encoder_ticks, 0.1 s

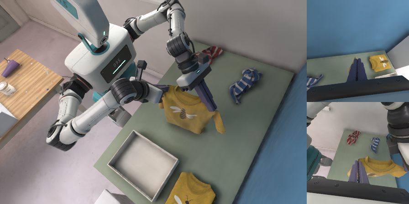R joints 115 35 -82 87 -50 79 -30, 458 -22 378, 1 63 -78, 100 -1 1, 3. L joints 121 11 -98 66 92 -67 -122, 661 -7 376, 64 -22 -74, -9 -97 21, 3. Torso joints 301. Base. Camera 770 -321 1004, -43 30 -85, 80 57 -20
3352,2446,1115,3032,1478,2945,1701,3,3422,2173,938,2797,3097,1285,660,3,301,0,0,2048

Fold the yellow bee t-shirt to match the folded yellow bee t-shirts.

3370,2475,1132,3027,1498,2991,1695,2,3434,2144,959,2777,3101,1280,675,4,301,0,0,2048
